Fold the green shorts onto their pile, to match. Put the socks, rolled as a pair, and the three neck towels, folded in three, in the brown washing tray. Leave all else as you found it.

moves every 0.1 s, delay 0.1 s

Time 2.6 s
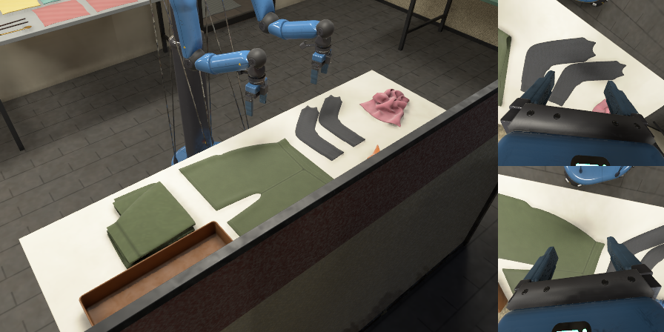C544 R508765609500600500554500584094e443729649 L579761662500600500555500584094e524721716

hold
B501497499
B505489498
B510478497
B515468495
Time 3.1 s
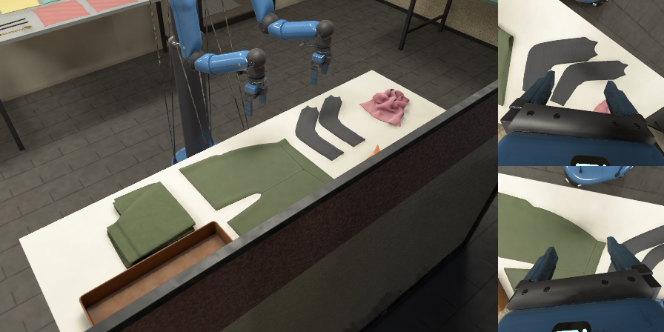C544 R507764606500600499555501584094e442729647 L579761659500600499555501584094e523721714

B518459493
B521451492
B524445491
B526442490
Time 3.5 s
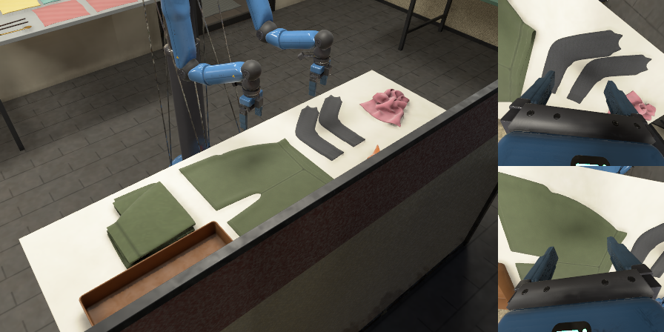C544 R501765583500600500557500582094e438729628 L574761634500600500557500582094e520721694

B526441490
B525442491
B524445491
B522449491
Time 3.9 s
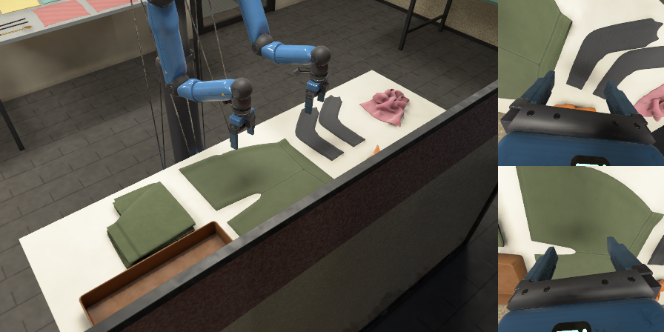C544 R493765554500600500559500581094e431729601 L567761603500600500559500581094e515721664

B520456492
B516465494
B512475496
B507485498
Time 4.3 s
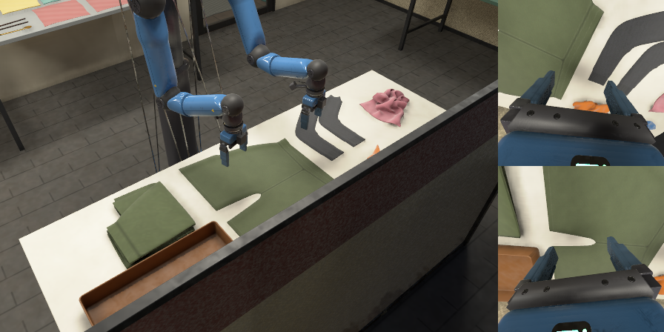C544 R486765532500600501561499579094e425729580 L561761580500600501561499579094e511721641

hold
hold
hold
hold
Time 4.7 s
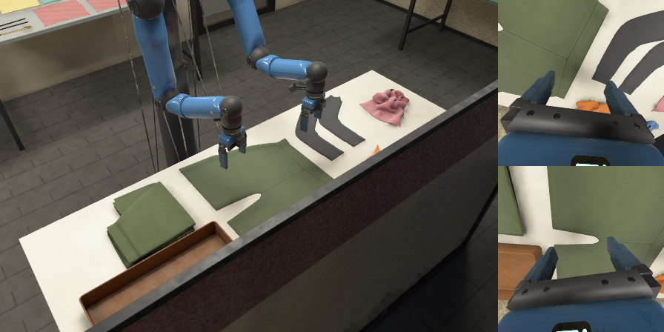C544 R486765531500600500561500579094e424729576 L561761578500600500561500579094e510721637

hold
hold
hold
hold
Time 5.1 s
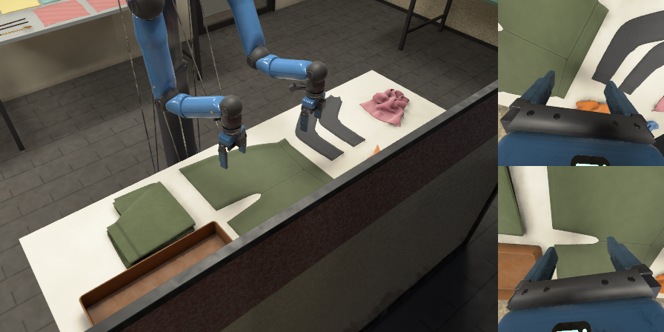C544 R485765531500600500561500579094e424729576 L561761578500600500561500579094e510721637

hold
hold
R503499493500497500500 L502498497500503500500
R506500485500494500500 L505497492500506500500
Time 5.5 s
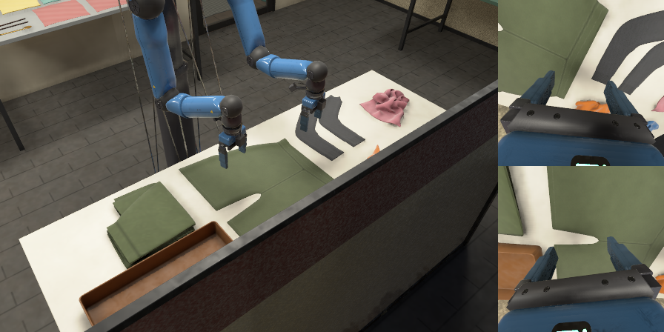C544 R486765531500600500560500580094e424729576 L561761578500600500561500579094e510721637

R508500480500493500500 L507496489500508500500
R510499478500492500500 L508496488500510500500
R511498476500491500500 L509495488500511500500
R511498475500490500500 L509495488500511500500
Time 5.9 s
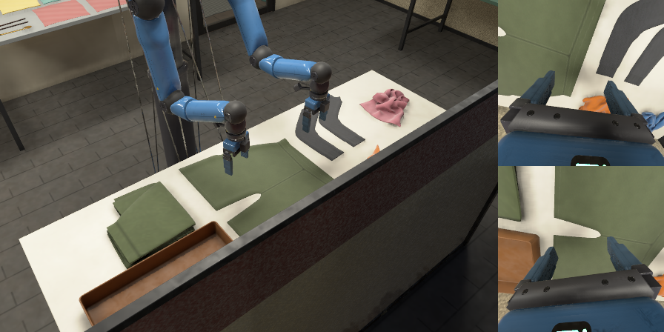C544 R489764522500600500551500586094e429728571 L564759573500600500572500570094e513719633

R511497475500490500500 L509493488500512500500
R511496473499489500500 L510492487500513500500
R512495471499488500500 L510491486500514500500
R513495470500487500500 L510491485500515500500
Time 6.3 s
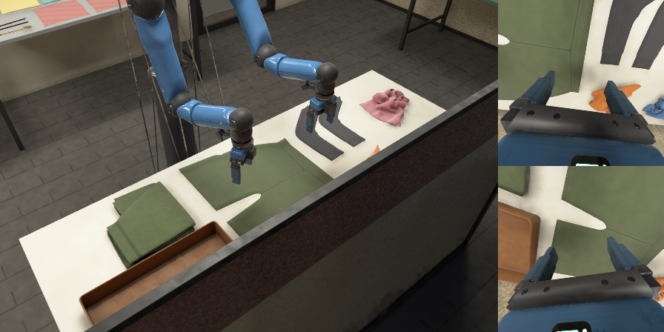C544 R494763510500600500536500593094e437726563 L569757568500600500584500555094e517715628

R514494470500486500500 L511490485499516500500
R514493470499486500500 L511489485499517500500
R513492470499486500500 L510488486500517500500
R513491471500486499500 L509488487500517500500
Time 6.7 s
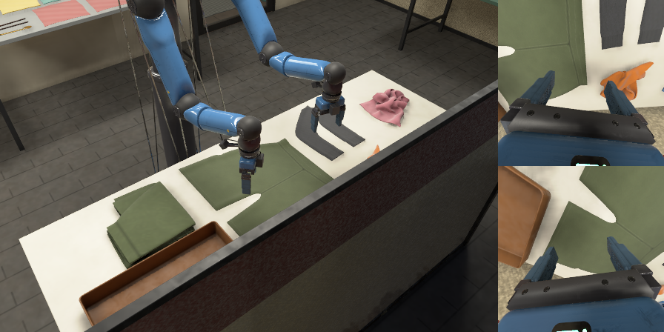C544 R501761497500600500515500599094e445721553 L573752561499600500595501532094e522709622

R512488470500487499500 L509487487500517499500
R512485470499487500500 L509486487500518499500
R512482471499486500500 L509485487500518500500
R512480472500486500500 L509484488500518500500
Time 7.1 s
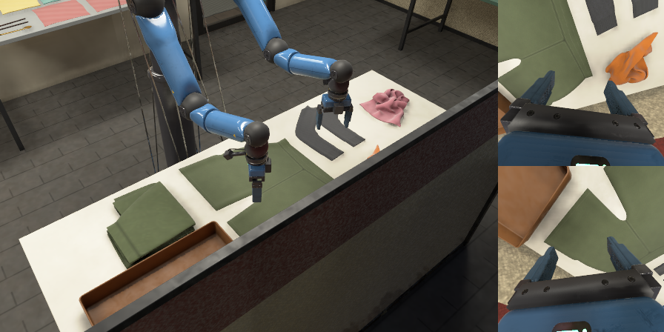C544 R506755483500600500494500600094e453714543 L578746555500600500600500506094e526703616

R512478473500487500500 L509484489500518500500
R511477475500487500500 L508483489500518500500
R511476477499487500500 L507482490499518500500
R510476479499487499495 L507481490499518500495
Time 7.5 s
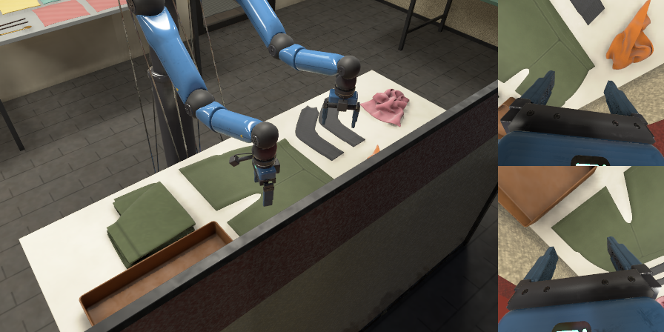C544 R511746472500600500474499596094e460704532 L581739550500600500598500478094e530695611

R510476481500488499500 L507481491500517500500
R510476482500490500487 L506480491500516500487
R509475484500491500500 L505480491500516500500
R508474486500492500493 L505480492500515500487
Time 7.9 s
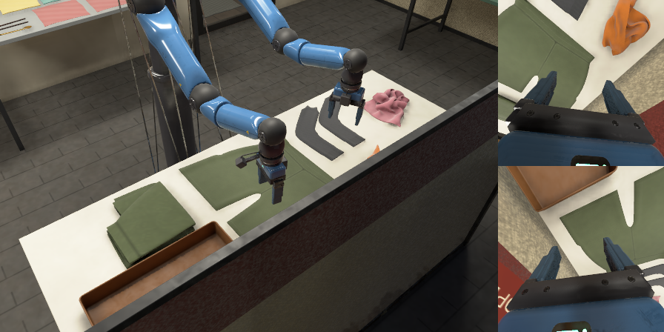C544 R516735463500600500457500591081e465694524 L584731546499600500588500453081e534688607

R508474487499493500500 L504479493500514500500
R508474488499494500494 L504479494500514500494
R507475490500494500500 L504479495500513500500
R506476492500494500496 L504480495500511500496
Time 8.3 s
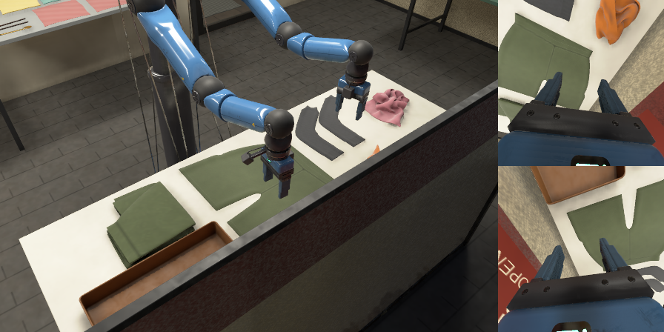C544 R519724457500600500448500585068e469683519 L586722543499600500576501435068e536680603

R505478493500495500500 L503482495500510500500
R504480493500495500496 L502484496500510500496
R504482494500495500500 L502485497500509499500
R503484496500496500500 L502486497500507499500
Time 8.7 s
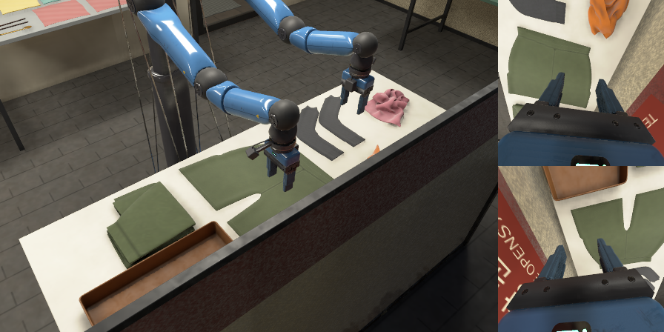C544 R522715454500600500441500581060e472674515 L588714541500600500565501424060e538674601

R502490498 L501492498500504500500
L500497500
hold
hold
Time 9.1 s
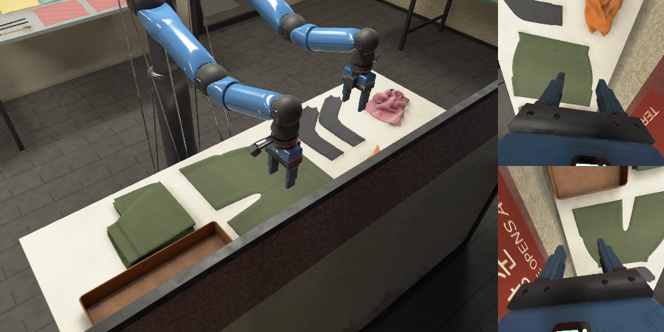C544 R522712453500600500439500579060e473670514 L588712540500600500561500421060e539671600

hold
R500501500 L500502500
R500504500e500507500 L500505500e500506500
R500508501e500512500 L499508500e500510501
R500512501e499514500 L500512500e500513501
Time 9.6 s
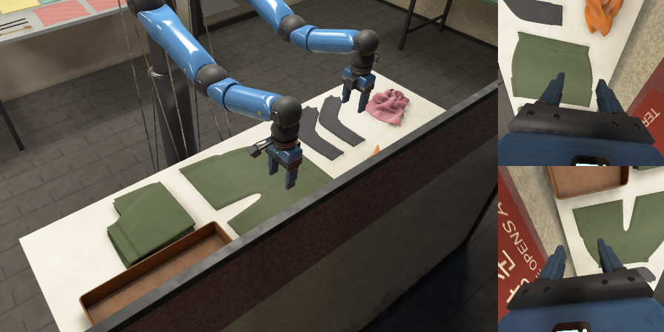C544 R522713453500600500439500579060e473671514 L588714540500600500561500421060e539672600

R500515500e499516500 L500515500e500515501
R499519500e499520500 L500519501e500520501
R500522500e499522500 L500521500e500522501
R500524500e499523500 L500524500e500523501
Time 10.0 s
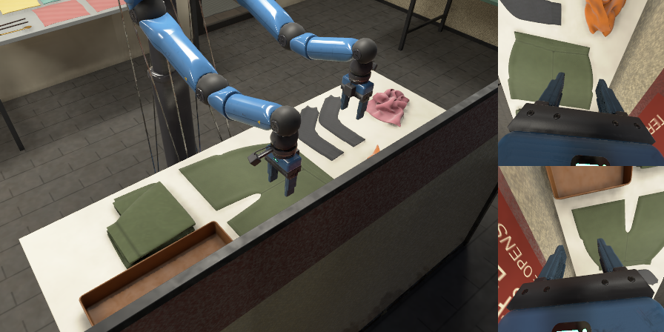C544 R522721453500600500439500579060e473678514 L588721540500600500561500421060e539680600

R500527500e499525501 L500527500e499524501
R500526500e499524501 L499526500e500524501
R500523500e499523500 L499523500e500523501
R500520500e500523500 L500521500e500522500
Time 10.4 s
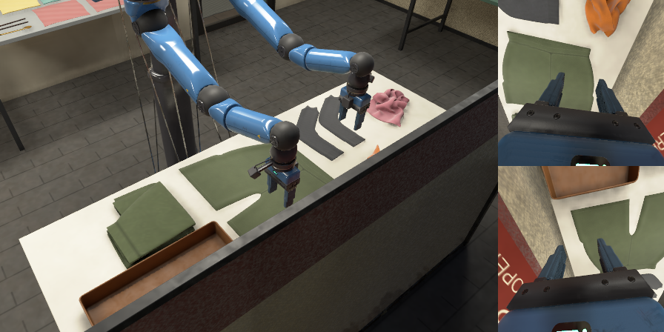C544 R522733453500600500439500579060e473688514 L588733540500600500561500421060e538690600

R499521501e499523500 L500522501e500523501
R499522501e499523500 L500521501e500522501
R500520500e500521500 L500520501e500521500
R500520500e500521500 L500520500e500521500
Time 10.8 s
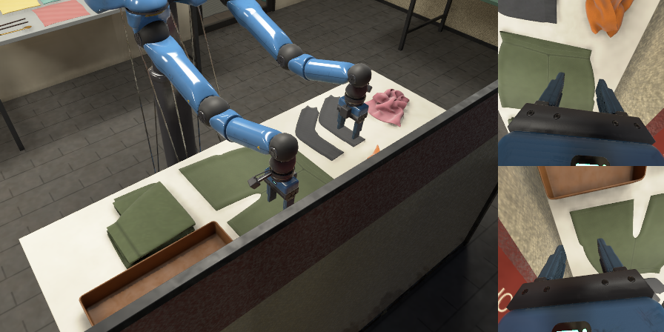C544 R522742453500600500439500579060e473698514 L588742540500600500561500421060e538700600

R500521500e500522500 L500521500e500522500
R500522500e500523500 L500522500e500522500
R500523500e500523500 L499522500e500523500
R500523500e499523500 L499522500e500523500
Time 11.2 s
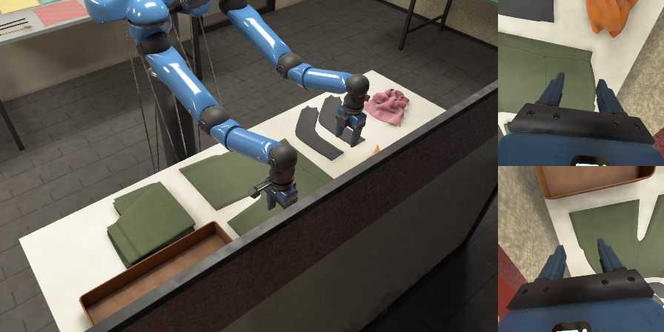C544 R522752453500600500439500579060e473708514 L588752540500600500561500421060e539710600

R500521500e500523500 L500521500e500522500
R500520500e500523500 L500521500e500522500
R500521501e500523500 L500522501e500523501
R500522501e499523500 L500522501e500523501
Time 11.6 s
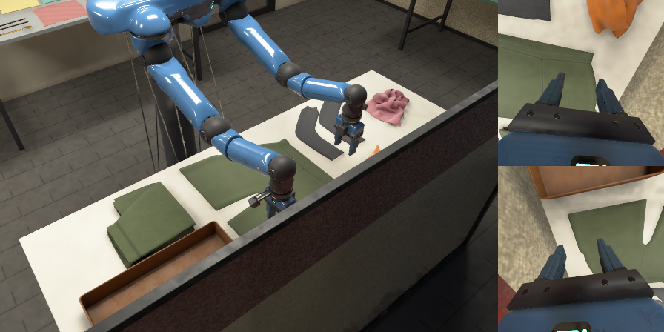C544 R522762453500600500439500579060e473718514 L588762540500600500561500421060e538719600

R500522500e499523500 L500522500e500522500
R499523500e499523500 L500523500e500523500
R499522500e499523500 L499522500e500523501
R500521500e500522500 L499521500e500522500
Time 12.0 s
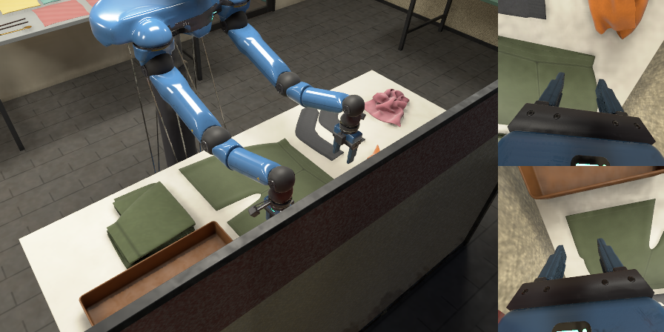C544 R522772453500600500439500579060e473728514 L588772540500600500561500421060e539730600

R500521500e500522500 L500521500e500522500
R500522501e500523500 L500522500e500522501
R500522500e500523500 L500521501e500522501
R500521500e500523500 L500522501e500522501
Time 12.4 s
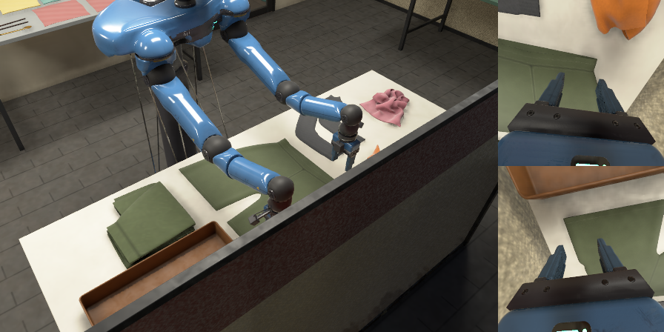C544 R522782453500600500439500579060e473738514 L588782540500600500561500421060e538739600

R500522500e499523500 L500523500e500523501
R500522500e500523500 L500522500e500522500
R500521500e500523500 L499520500e500522500
R500518500e500522500 L499518500e500521500
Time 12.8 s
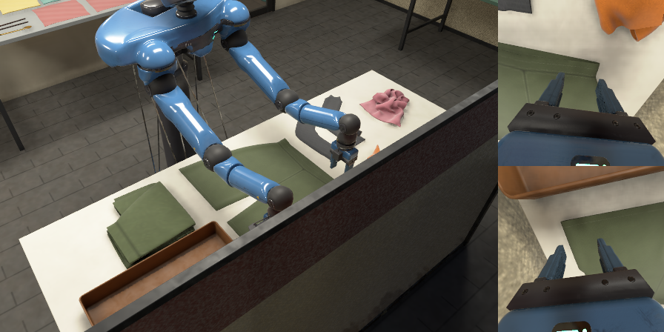C544 R522792453500600500439500579060e473748514 L588792540500600500561500421060e539749600

R500515501e500520500 L500515500e501519500
R500511501e500515500 L500511500e501514500
R499508500e499509500 L500508501e500509501
R499505500 L500505501
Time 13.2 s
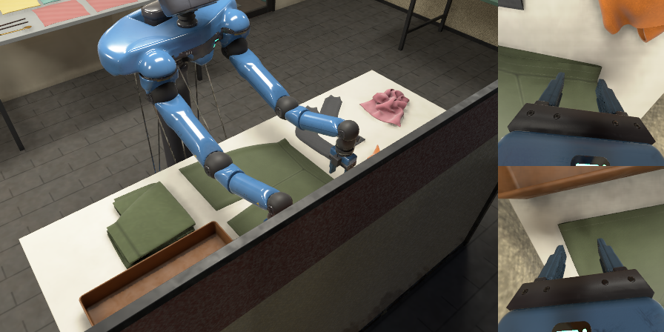C544 R522798453500600500439500579060e473756514 L588798540500600500561500421060e539757600

hold
hold
hold
R498503497500500500497 L500504499500500500497
R497506494500500500495 L501507497500500500495
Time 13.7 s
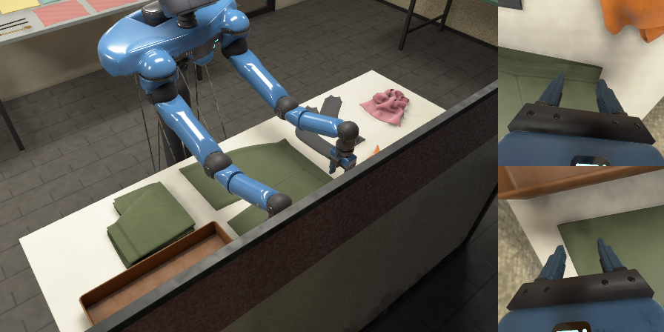C544 R522799453500600500439500579060e473757514 L588799540500600500561500421060e539758600

R496509492 L502509496
R495511492 L503511497499500500500
R495514493 L503514497499500500496
R496514494499500499495 L503515498500500500495
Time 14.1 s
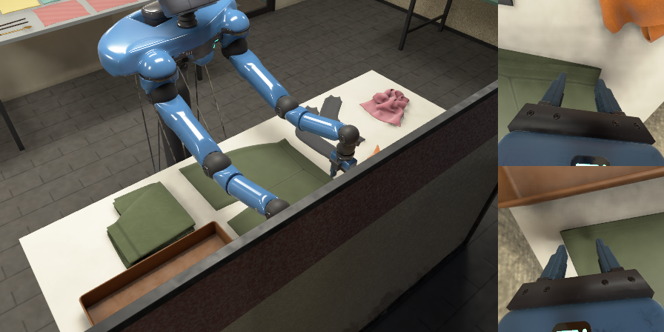C544 R521803450500600500439500579055e472755512 L589803539500600500561500421055e539757600

R498514496 L501514499
R499514499500500500500 L500513499
R500512500 L500512500
R500509500 L500509500
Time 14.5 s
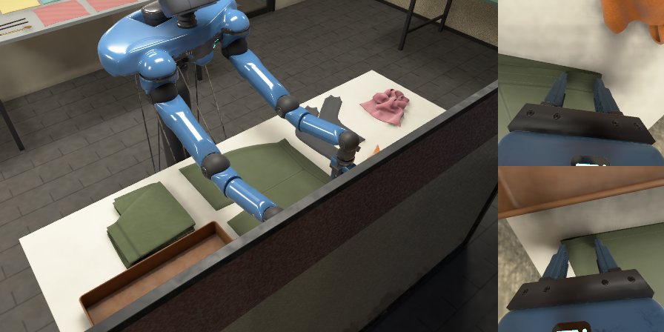C544 R519809448500600500439500579050e471756512 L590809538500600500561501421050e539756599

R500505500 L500505500
hold
hold
R500502501500500500495 L499503501500500500495
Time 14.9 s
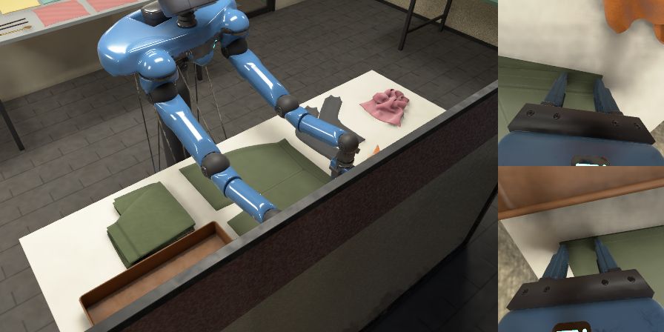C544 R519811448500600500439500579050e471756512 L590811538500600500561500421050e539756599

R499501502500500500490 L499503502500500500490
R499501502 L499503502
R499501502500500500490 L498503502500500500490
R499502501500500500496 L498503502500500500496
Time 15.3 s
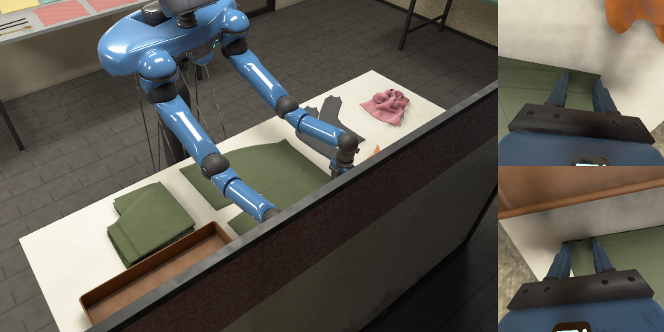C544 R519811449500600500439500579040e471757512 L589811538500600500561500421040e539758600

R499502501500500500494 L498503503500500500490
R498501502
R498502502500500500495 L499503502500500501497
L499503503
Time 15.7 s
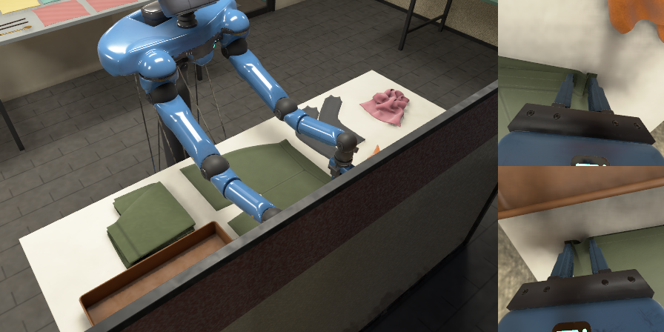C544 R519811450500600500439500579032e470760513 L589811539500600499561499421030e538761601

R499501501500500500495 L499503503501500500495
R498501502 L498503503
R498502501500500500496 L498503502500500500495
R499502501 L498503503
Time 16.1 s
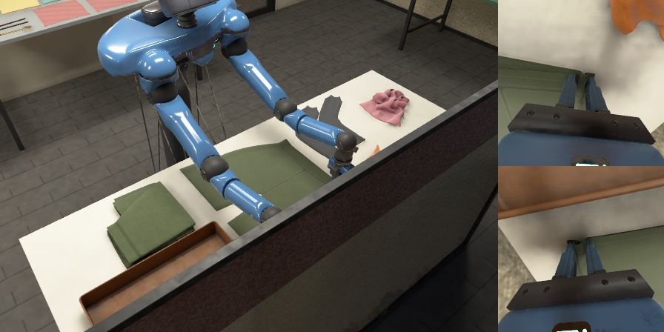C544 R518811450501600500439501579022e470762514 L588811540500600499561499421023e538762601

R499502501500500500495 L499504503501500500495
R498501502 L499504503
R498502502500500501493 L499503503501500500493
R498502502500500501493 L498503504501500501493
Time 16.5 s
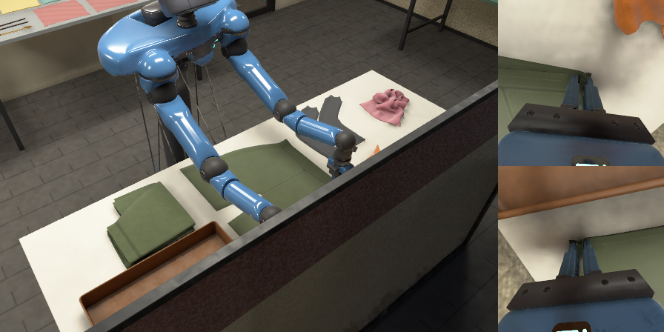C544 R517811451501600500439501579014e469763514 L588811540500600499561499421013e537763602

R497502503500500500495 L497504505
R497502503500500500495 L497504505
R498501501500500500495
hold
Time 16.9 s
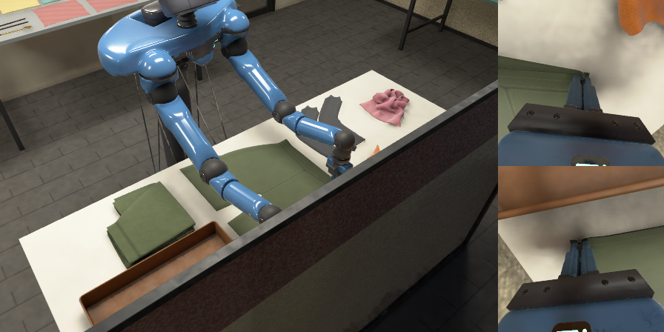C544 R517811452501600499439501579009e468766515 L587811541500600499561499421007e537766602

hold
hold
R498497502498500499500 L499501502499500499500
R496492504496500497500 L498497504497500497500
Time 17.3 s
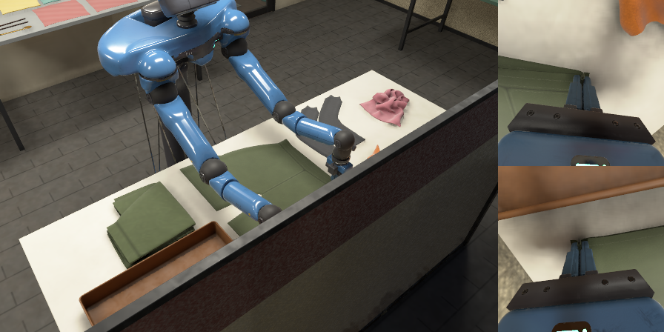C544 R516811452501600499439501579006e468766515 L587811542500600499561499421007e537766603

R494487506493500496500 L497492506495500496500
R493482508492500494500 L496489506495500495500
R493480509491500494500 L496487507494500495500
R493480508491500494500 L495487506494500495500
